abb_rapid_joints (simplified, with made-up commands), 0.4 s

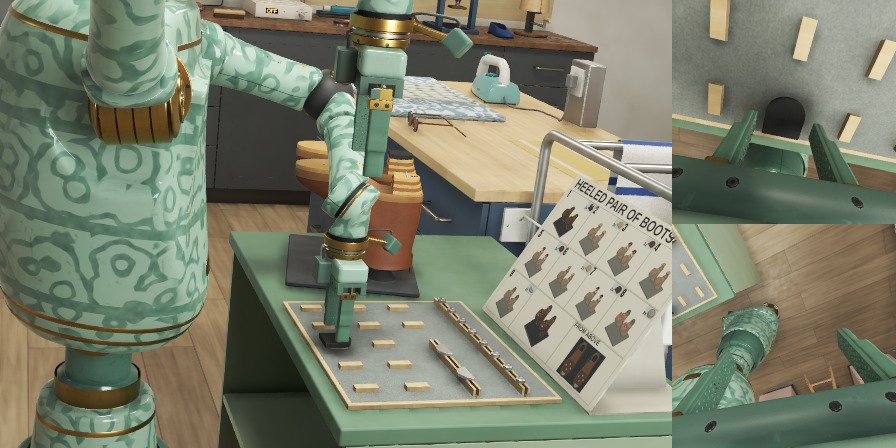R joints 13 130 10 122 164 -100 61, 319 -352 432, 0 0 -100, 0 -100 0, 110. L joints 81 27 -111 110 91 -83 125, 361 97 46, 0 1 -100, 20 -98 -1, 57. Torso joints 368. Base. Camera 160 -1557 702, 11 95 -28, 99 -8 10
T_ROB_R: MoveAbsJ [12.6,129.9,10.1,121.5,163.8,-100.2,60.8], v10, fine, tool0;
T_ROB_R: g_MoveTo 110.0;
T_ROB_L: MoveAbsJ [81.2,27.3,-111.2,110.4,91.1,-82.9,125.0], v10, fine, tool0;
T_ROB_L: g_MoveTo 57.5;
Set_torso [368.1];
Set_base [0.0,0.0,0.0];

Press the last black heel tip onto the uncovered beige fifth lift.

T_ROB_L: MoveAbsJ [79.1,26.8,-111.5,108.6,88.7,-81.6,124.1], v50, fine, tool0;
Set_base [0.0,-0.1,0.0];
